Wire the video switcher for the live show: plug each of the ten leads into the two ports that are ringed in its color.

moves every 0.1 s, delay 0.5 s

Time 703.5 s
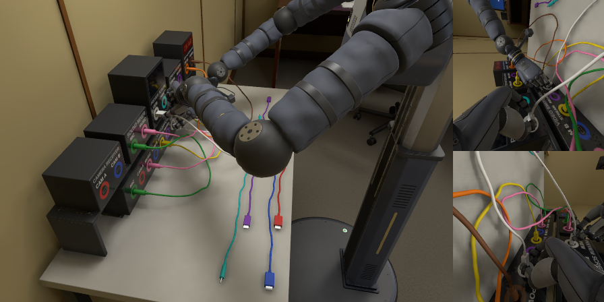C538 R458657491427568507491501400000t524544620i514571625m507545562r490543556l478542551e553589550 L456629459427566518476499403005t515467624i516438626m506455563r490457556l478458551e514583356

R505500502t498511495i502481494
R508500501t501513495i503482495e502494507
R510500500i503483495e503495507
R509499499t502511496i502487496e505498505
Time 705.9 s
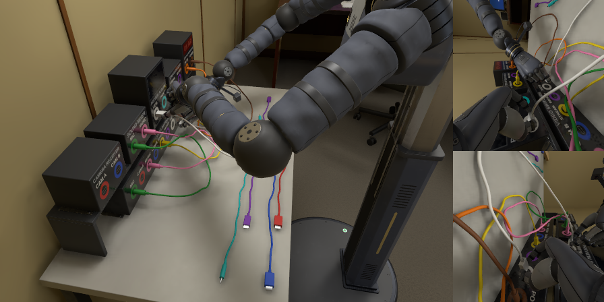C538 R463657491428569506493501400007t519533624i515565626m507545564r490543557l478542552e556587553 L456629459427566518476499403006t515468624i515438626m506455563r490457556l478458551e514583356

L523494497500494500500t500503500i500497500m500500506r500501505l500502505
L533493495500491500500m500500506r500501503
L541490493500488500500m500500502r500499505l500500502e524523495
L543490491500486500500m500500502l501500502
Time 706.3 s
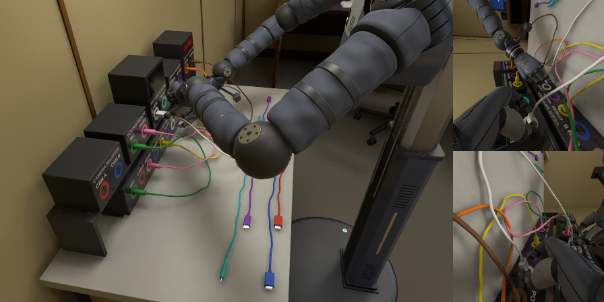C538 R463657491428569506493501400007t519533624i515565626m507545564r490543557l478542552e556587554 L457629459427566518476499403012t515472624i515434626m506455563r490457556l478458551e515584356

L540492488500484500500m500500502
L533495483500491500500r500500502l500500502
L523499477500504501500m500500502l500500502
L513504474500513501500m500500502r500501501
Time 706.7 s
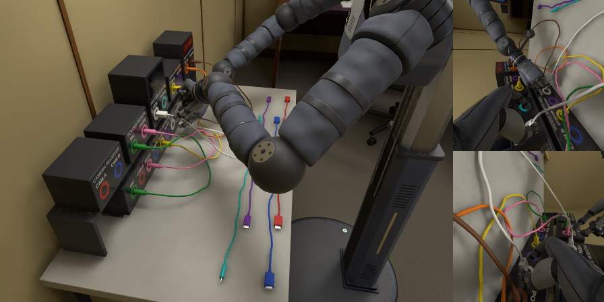C538 R463657491428569506493501400007t519533624i515565626m507545564r490543557l478542552e556587553 L468626457426567511485499401017t515476624i516430626m506456570r490459561l478461556e521590353

L505506476500514500500r500501501l501500501
L500505481500510500500
L498504488501506500500m500500501
L499502494501504500500
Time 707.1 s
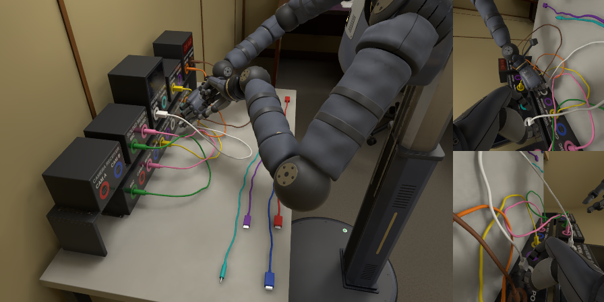C538 R463657491428569506493501400007t519533624i515565626m507545564r490543557l478542552e556587554 L484623451425566500500500400017t515476624i516430626m506456572r490459565l478461558e532598351

hold
hold
hold
R503496499
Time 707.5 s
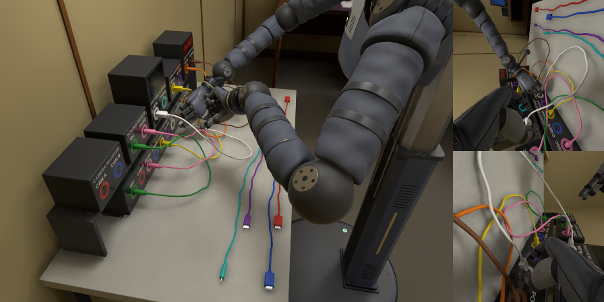C538 R463657491428569506493501400007t519533624i515565626m507545564r490543557l478542552e556587554 L486625442426566512483500401017t515476624i516430626m506456574r490460566l479461559e535588336

R507490498
R514482496
R521476494
R526475493500503500500
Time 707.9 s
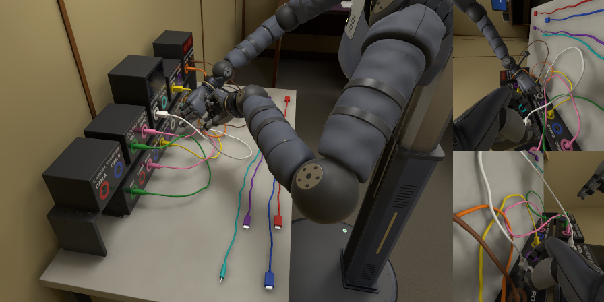C538 R463657491428569506493501400007t519533624i515565626m507545564r490543557l478542552e556587554 L486625441426566515481501402017t515476624i516430626m506456574r490460566l479461559e535585334

R528477493500508499500
R528481493500513499500t500507498r500499500
R528485493500517499500t500509497i501492498
R529489494500519499500t501511496i501491498r500500499
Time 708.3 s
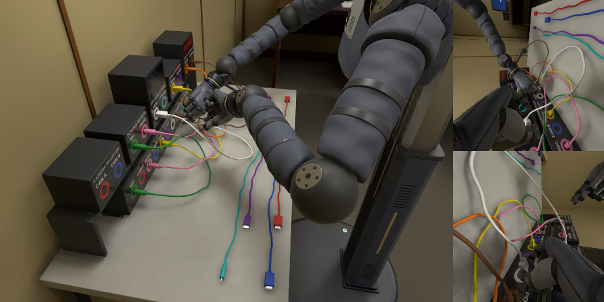C538 R468651489428569506493501400007t519533624i515565626m507545564r490543557l478542552e560588555 L486625441426566515481501402017t515476624i516430626m506456574r490460566l479461559e535585334

R530491494500519499500t502513495i501490497m500500499l501500499
R529494495500519499500t502515495i501489497
R527497496501519499500t502516494i502487496
R524501496501518499500
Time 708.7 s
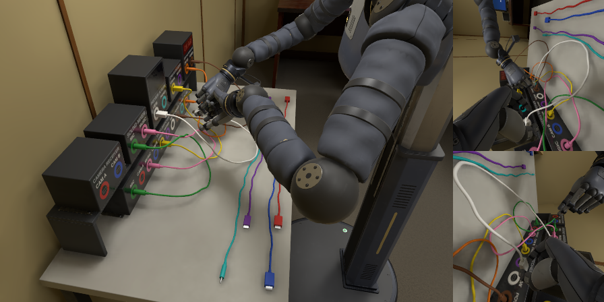C538 R480642487430570515479501402007t519533624i515565626m507545564r490543557l478542552e574596556 L486625441426566515481501402017t515476624i516430626m506456574r490460566l479461559e535585334

R520505496500518499500
R518508497500519499500t500514495
R517509498501519498500t499511496i501488497
R516511499501518498500t500513496i502487497
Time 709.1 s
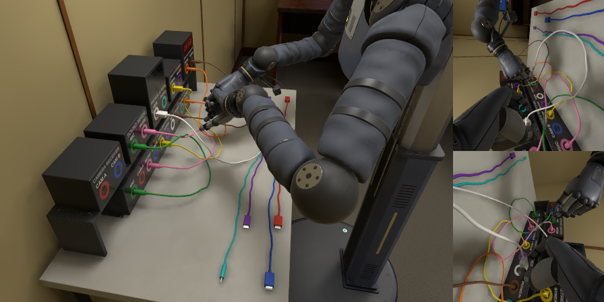C538 R493639485439572534453501412005t521536623i515566626m507545563r490543556l478542551e589608546 L486625441426566515481501402017t515476624i516430626m506456574r490460566l479461559e535585334

R515513499501518499500t499511496i501488497
R513515499500519499500t498509497i501489497
R511516499500518499500t497507498i501490498
R511523499501515499500t496503499i501492498e504502484
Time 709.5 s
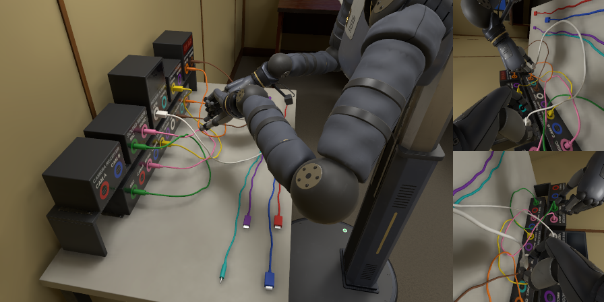C538 R502641485452573549430502428004t522536623i515566626m507545563r490543556l478542551e600616532 L486625441426566515481501402017t515476624i516430626m506456574r490460566l479461559e535585334

R510530499501512499500t497503499m499500501e501501494
R506534501500509499500r500500501l500500501e500501494
R503534500500506499500m500500501e496501497
R500526499500504500500e492500503
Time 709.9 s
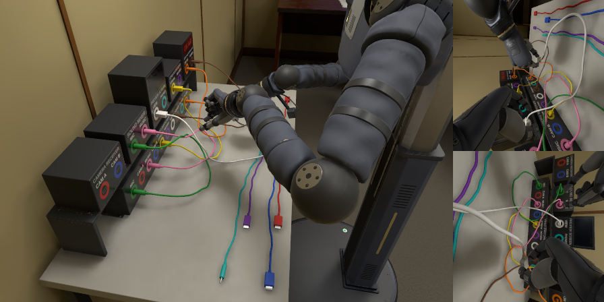C538 R509647485469574560413504450005t522536623i515566626m507545563r490543556l478542551e607621517 L486625441426566515481501402017t515476624i516430626m506456574r490460566l479461559e535585334

R499516500m500500501e492500505
R500508500e496500503
hold
hold
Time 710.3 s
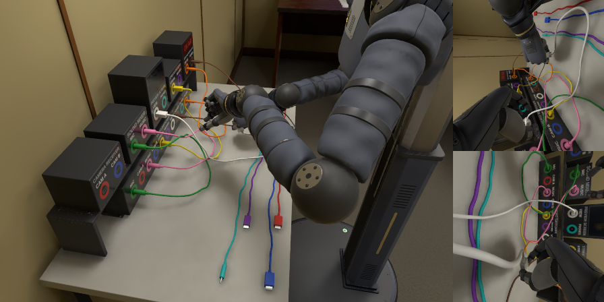C538 R513660485480574565406505465007t519534624i515565626m506545563r490543556l478542551e608621512 L486625441426566515481501402017t515476624i516430626m506456574r490460566l479461559e535585334

hold
hold
hold
R501499500
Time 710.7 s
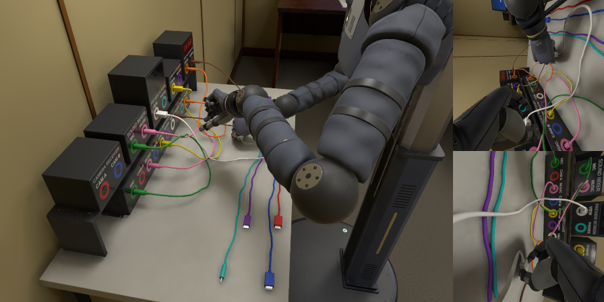C538 R513666485482573565406505468007t518534624i515565626m506545564r490543557l478542552e605622513 L486625441426566515481501402017t515476624i516430626m506456574r490460566l479461559e535585334

hold
hold
hold
hold
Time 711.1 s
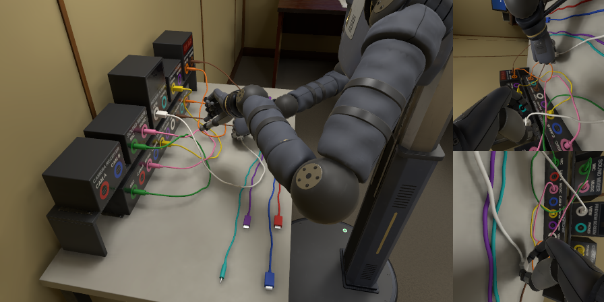C538 R513666485482574565406505468007t519534624i515565626m506545564r490543557l478542552e605621513 L486625441426566515481501402017t515476624i516430626m506456574r490460566l479461559e535585334

R500500500500501500500t500503499i500496499
Rt500499500i500499500
Rt500499500i500502500
Rt500498500i500503500
Rt500497500i500504500
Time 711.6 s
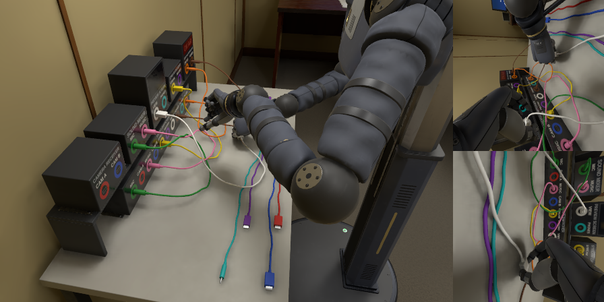C538 R513666485482574565406505468007t519534624i515565626m506545564r490543557l478542552e606621513 L486625441426566515481501402017t515476624i516430626m506456574r490460566l479461559e535585334

Rt499493500i500505500m500500502r500500502l500499501
Rt498493501i500502500m500499505r500498503l500498503
Rm500499507r500499503l501497504
Rt498497500m500500506
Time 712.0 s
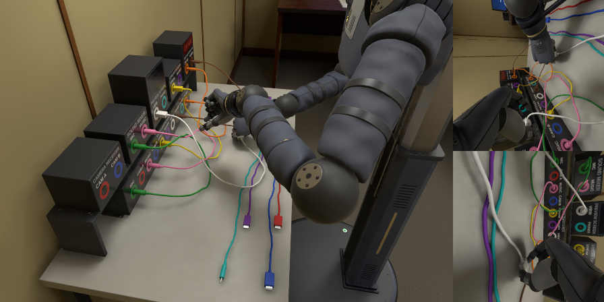C538 R513666485482574565405505468009t518532624i515567626m506545564r490543557l478542552e606622513 L486625441426566515481501402017t515476624i516430626m506456574r490460566l479461559e535585334

Rm500500505r500498504l501499503
Rm500500502
Rm500500502r500499503
R500500499501501501500t499500500r500500502l500500502
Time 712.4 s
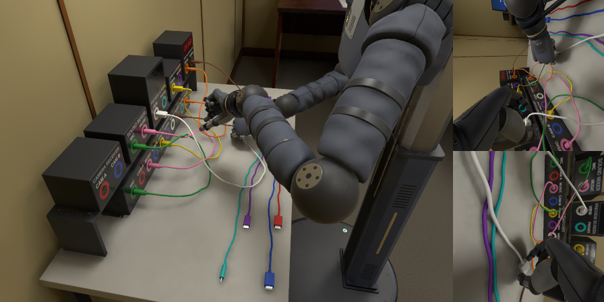C538 R513666485482574565405505468018t517525624i515571626m506544568r490541559l478540554e606622513 L486625441426566515481501402017t515476624i516430626m506456574r490460566l479461559e535585334

R501501495504502503500
R501502491507503505500r500500502
R502503489509505506500l500501501
R501502490508504505500r500501501
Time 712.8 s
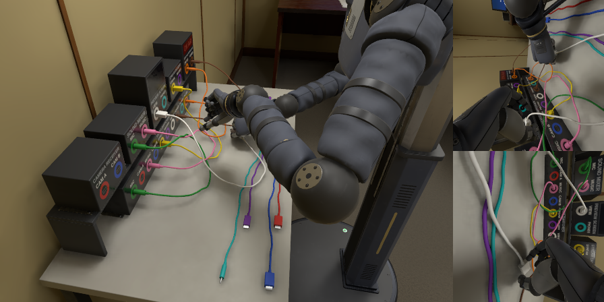C538 R513666485482574565405505468019t516523624i515571626m506543573r490539563l479538557e606622513 L486625441426566515481501402017t515476624i516430626m506456574r490460566l479461559e535585334

R500501494504502503500
R500500499
hold
hold
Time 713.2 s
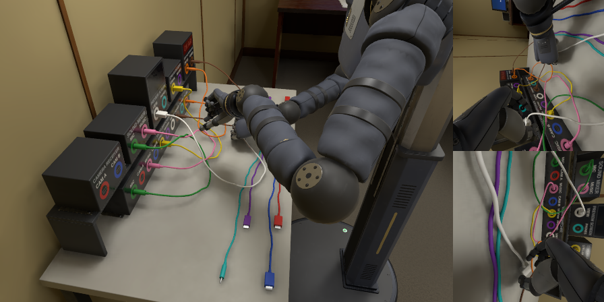C538 R513666483481569570404503471020t515523624i515571626m506543574r490540565l479538559e605622509 L486625441426566515481501402017t515476624i516430626m506456574r490460566l479461559e535585334

hold
hold
R501499504498496507500t500503500i500497499
R502499508496493513500i500494499r500500499
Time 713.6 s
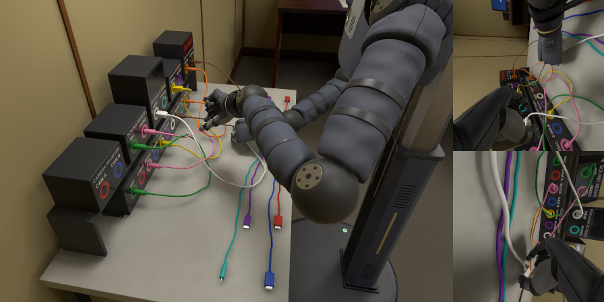C538 R513667481481563575403500475020t515523624i515571626m506543574r490540566l479539560e604623504 L486625441426566515481501402017t515476624i516430626m506456574r490460566l479461559e535585334

R503499507495495516500i500497500r499500500
R503499504495498516500t500504499i500496499m500500499r500500499l500500499
R501500500497499511500t500499500i500501500m499500500r500499500l501500500
R500500499499500504500t500499500
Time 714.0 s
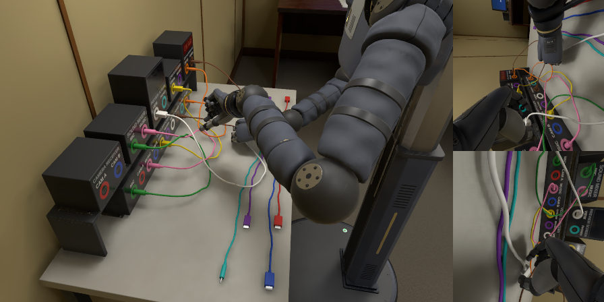C538 R513666481480563575403499475019t515523624i515571626m506543574r490540566l479539560e604622505 L486625441426566515481501402017t515476624i516430626m506456574r490460566l479461559e535585334

Rt501498501m500500501r500500501
hold
R500500501t501502501i500497501
Rt501504500i500496500
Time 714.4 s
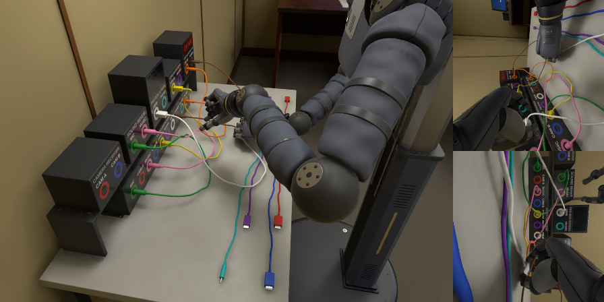C538 R514666483461561569408476469013t515527624i515566625m506543574r490540566l478539559e609621513 L486625441426566515481500402017t515476624i516430626m506456574r490460566l479461559e535585334

R500501501t501505500i500495500
Rt500505500i500494500
Rt500502500i500497500
Rt501503499i500496499m500500499r500500499l500500499
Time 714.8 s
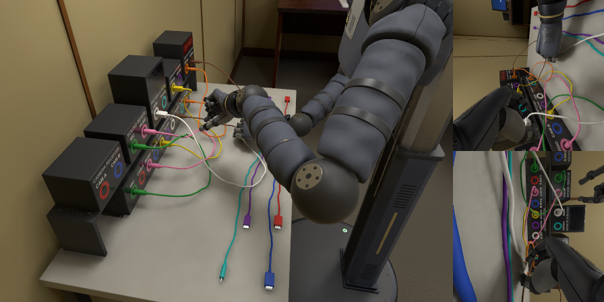C538 R513666483460561569408474470015t514526624i515568625m506543575r490540566l479539560e609621513 L486625441426566515481501402017t515476624i516430626m506456574r490460566l479461559e535585334

Rt502505498i501494497m500500497r500500497l500500497
Rt502503499i501496499
Rt501503499m500500497r500500497l500500497
Ri500497499m500500497r500500497
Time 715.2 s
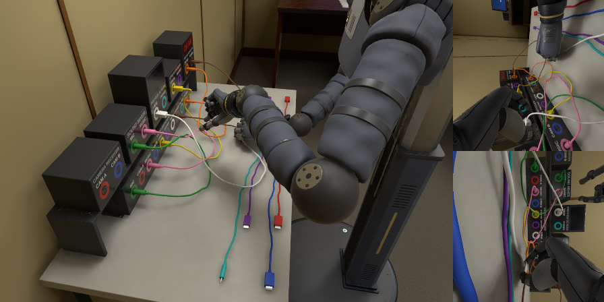C538 R514666483460561569408474470009t514530625i515564626m506543575r490540566l479539560e609621514 L486625441426566515481501402017t515476624i516430626m506456574r490460566l479461559e535585334

Rm500500497r500501498l500501498
hold
hold
hold
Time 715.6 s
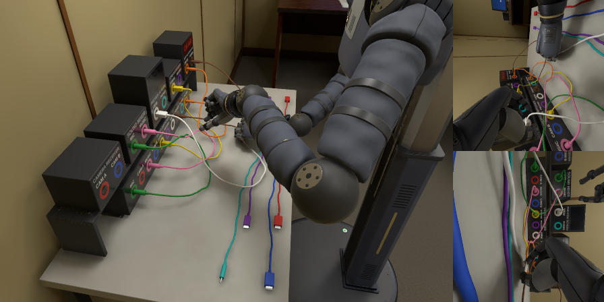C538 R514666483460561569408474470008t515530624i516563625m506544572r490540564l479539557e609621514 L486625441426566515481501402017t515476624i516430626m506456574r490460566l479461559e535585334

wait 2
R500501500500500499500
R499501499501500495500
R498501499503500490500
R498502499504500487500
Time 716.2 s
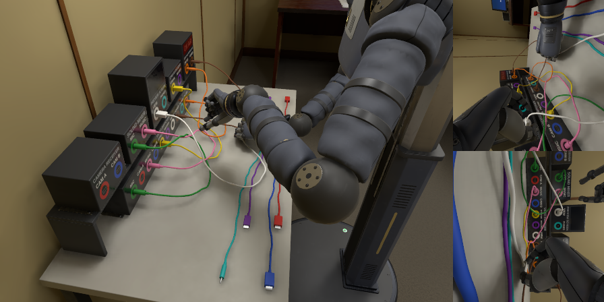C538 R514666483460561569408474470008t515530624i515563625m506544569r490541561l479540555e609621514 L486625441426566515481501402017t515476624i516430626m506456574r490460566l479461559e535585334

R499502499504500487500
R499502500504500488500
R499502500503500491500
hold
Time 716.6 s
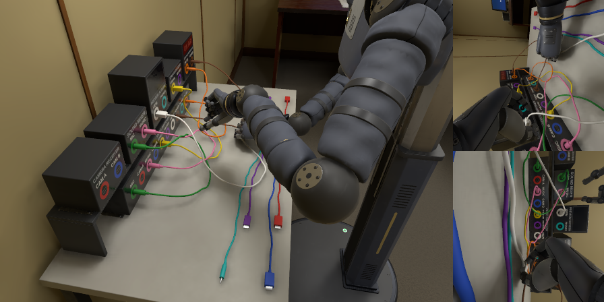C538 R513666483463562569407479469008t514530624i515563625m506544569r490541561l479540555e609621513 L486625441426566515481501402017t515476624i516430626m506456574r490460566l479461559e535585334

hold
hold
Rt501502500i500498500
R501500501t499500500i500499500
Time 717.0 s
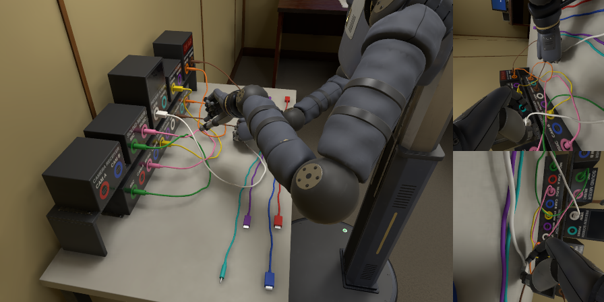C538 R513667483475563573405498469008t514530624i515563625m506544569r490541561l479540555e607622509 L486625441426566515481501402017t515476624i516430626m506456574r490460566l479461559e535585334

R501499500500499501500t500498500i500501500
R501500498500498501500
R502500497500497500500
R503499496500496500500
R502499497
R500500499500499500500
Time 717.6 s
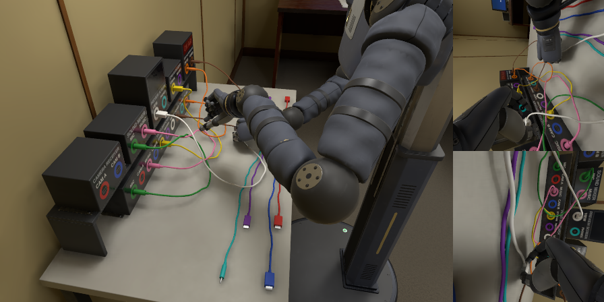C538 R513667483476563574405500469009t514530624i515564625m506544569r490541561l479540555e606622509 L486625441426566515481501402017t515476624i516430626m506456574r490460566l479461559e535585334

hold
R500500500i500501500m500500502r500500502l500500502
Rt501500500l500499502
Ri500501500m500499503r500500502l500499503
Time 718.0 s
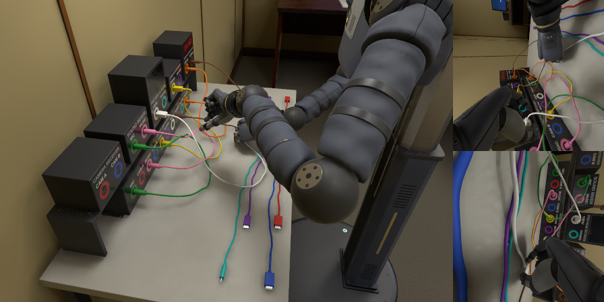C538 R514667481472563572407500464011t514528624i515564625m506544569r490541561l479540555e607622510 L486625441426566515481501402017t515476624i516430626m506456574r490460566l479461559e535585334

Rt501499500m500500502r500500502
Rm500500502l500500502
Rm500500502r500500502
Rm500500502
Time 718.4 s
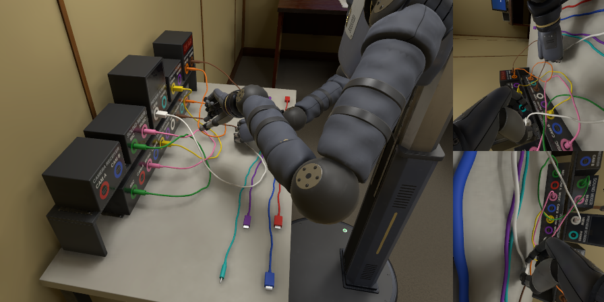C538 R514667481472563572407500464011t514528624i515565625m507544570r491541562l479540556e607622510 L486625441426566515481501402017t515476624i516430626m506456574r490460566l479461559e535585334

Rt500503500i500496500
R500500500499500503500t500504500
R501500500498500505500i500495500
Rt500501500i500498500
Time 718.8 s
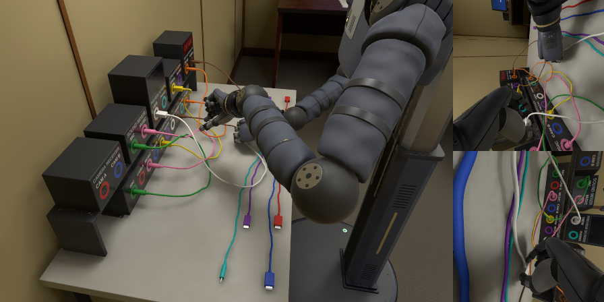C538 R514667481472563572407500464012t515528624i515566625m507543572r491541565l478539559e607622510 L486625441426566515481501402017t515476624i516430626m506456574r490460566l479461559e535585334

R500501500t501504499i501494498m500500499r499500499
R499501500500500499500t502509498i502490497m500500497r499500497l501500497
R499501500501500497500t502508498i501492497
R500501500501500497500t502506499i500496499m500500497r500500497
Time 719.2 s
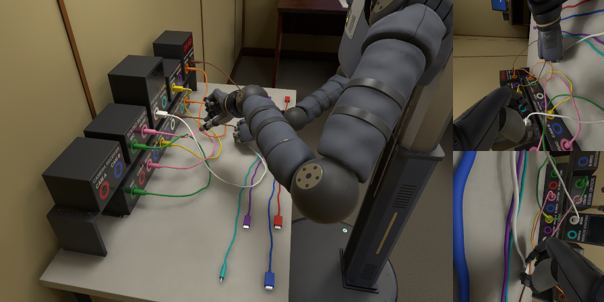C538 R514667481470563572407497464009t515529624i515563626m507543574r491541566l478539559e607622510 L486625441426566515481501402017t515476624i516430626m506456574r490460566l479461559e535585334

R500501500501500498500t502505499i500497499m500500497r500500497l500500498
Rm500500497
R500501500500500499500t502506499i501495499m500500497r500501498l500501498
Rt502507498i501494498r500501498
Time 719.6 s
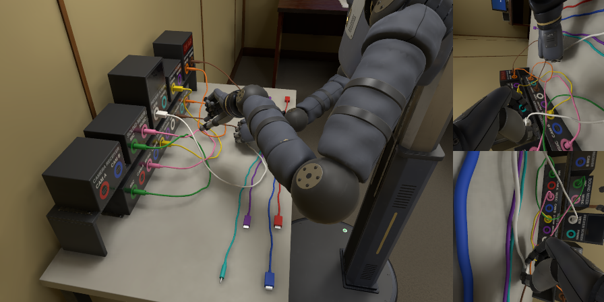C538 R514667481470563571407497464008t514530624i516561625m507543572r490541564l479540557e608622511 L486625441426566515481501402017t515476624i516430626m506456574r490460566l479461559e535585334

Rt502508498i501493498m500500497r500501498l500501498
Rt502511497i501490497m500501498r500501498
Rt503518494i503483494m500501498
Rt503521493i503480493m500501498r500501498l500501499
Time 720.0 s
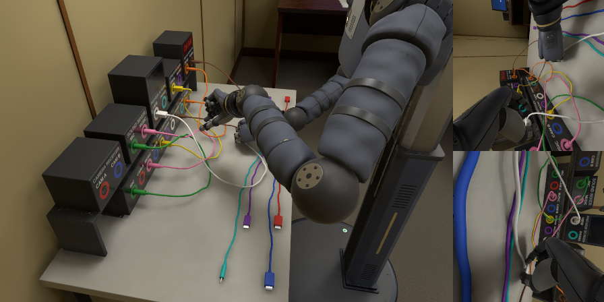C538 R514667481471563572407499464008t514530624i515562625m507543568r490540561l478540555e607622510 L486625441426566515481501402017t515476624i516430626m506456574r490460566l479461559e535585334

R500499500l500501499
R500497500
R500493500i504480492m500500499r500501499l501500499
R500490500
R500488499e498500503
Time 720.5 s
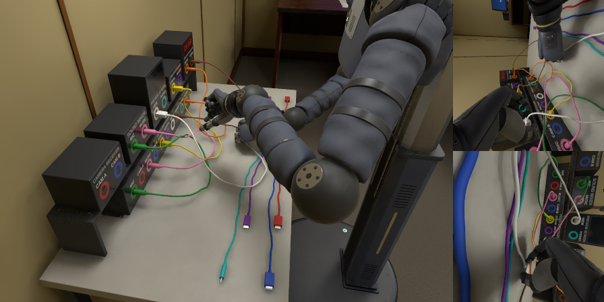C538 R514667481472563572407500464007t515531624i515562625m507544565r490542558l478541553e607622510 L486625441426566515481501402017t515476624i516430626m506456574r490460566l479461559e535585334

R500488499
R500491499
R500494499
hold
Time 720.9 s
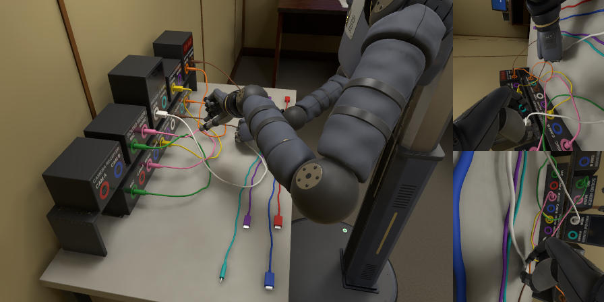C538 R514666481472563572407500464007t515531624i515561625m507545564r490543557l478542552e607622510 L486625441426566515481501402017t515476624i516430626m506456574r490460566l479461559e535585334

hold
hold
R499495501500498500500
R497489501500495500500t504520493
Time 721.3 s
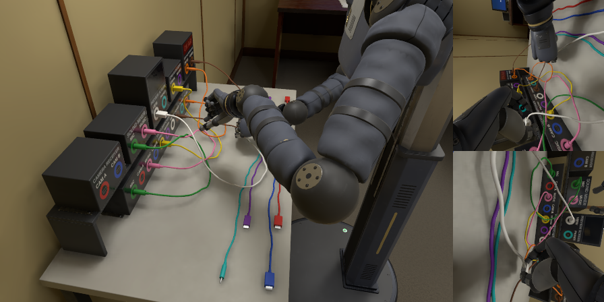C538 R514661480472563572407500464007t515531624i517561625m507545563r490543556l478542551e607622511 L486625441426566515481501402017t515476624i516430626m506456574r490460566l479461559e535585334

R495481503500492500500
R493472504500488500500
R490465506500484500500
R487463506500482500500
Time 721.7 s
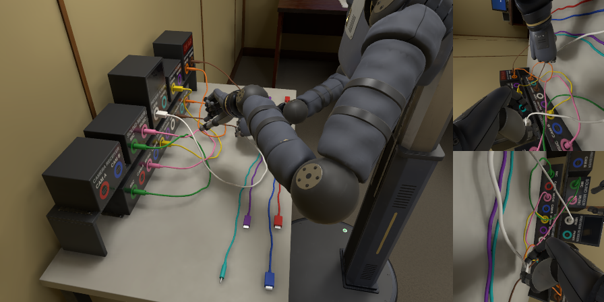C538 R514660480472563572407500464007t515531624i517561625m507545563r490543556l478542551e607622510 L486625441426566515481501402017t515476624i516430626m506456574r490460566l479461559e535585334

R486467505500481500500
R485474505500481500500
R484481504500481500500e479484539
R484487503500481500500e478481538
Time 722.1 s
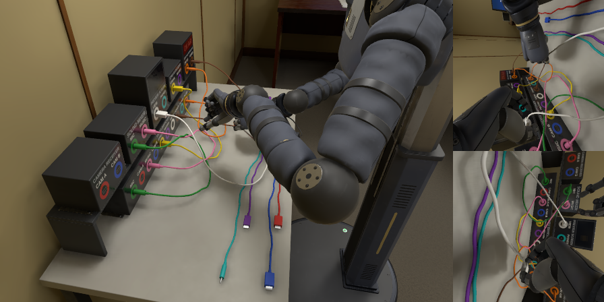C538 R512652481464563568412500453007t516531624i517561625m507545563r490543556l478542551e607621517 L486625441426566515481501402017t515476624i516430626m506456574r490460566l479461559e535585334

R484491503499482500500e479479536
R483494503499481500500
R482497503500481500500
R481500504500481500500
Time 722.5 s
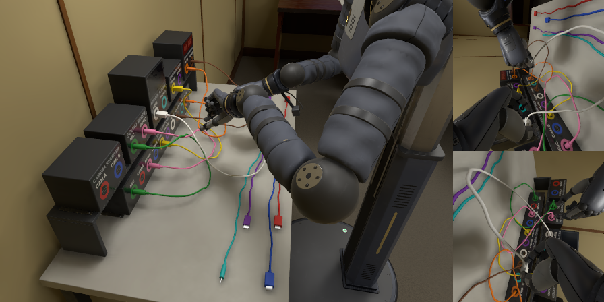C538 R505639483446563556428500430007t516531624i517561625m507545563r490543556l478542551e601617531 L486625441426566515481501402017t515476624i516430626m506456574r490460566l479461559e535585334

R476506505499483500500
R470513505499486500500
R465525506500489500500
R465534507500491500500t504520493i501481493
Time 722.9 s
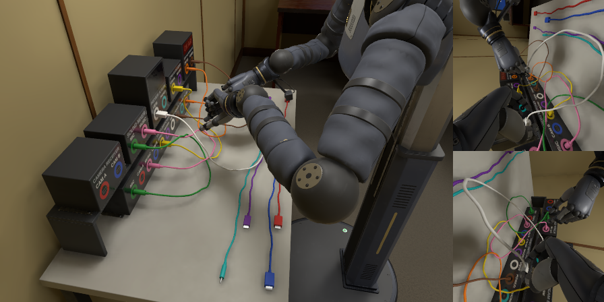C538 R497634483433563538450500413007t516531624i517561625m507545563r490543556l478542551e592608547 L486625441426566515481501402017t515476624i516430626m506456574r490460566l479461559e535585334

R472536505
R480533504
R489525502
R494515501
